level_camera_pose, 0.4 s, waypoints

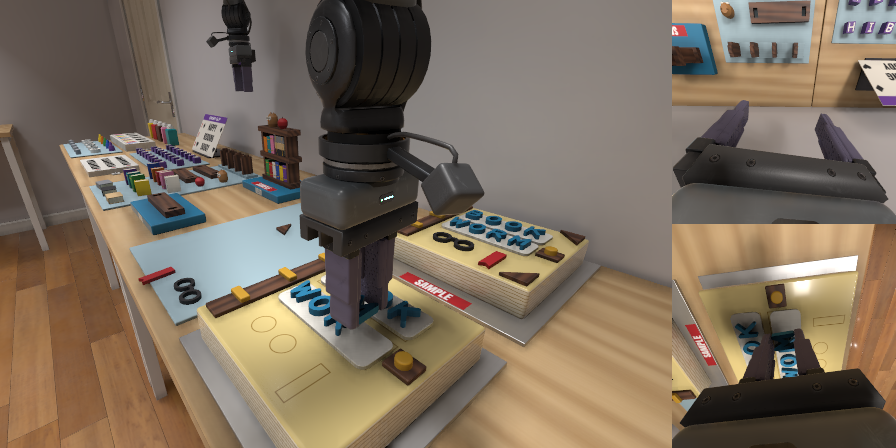R 20 191 268, 0 100 0, -72 0 -69, 30. L -307 20 1224, 0 100 0, -50 0 87, 94. Base. Camera 287, 0 39 92, 100 1 0
R505548317500600500428500431030 L423505556500600500450500587094 B500500500

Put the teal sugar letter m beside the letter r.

R506548314500600500423500436027
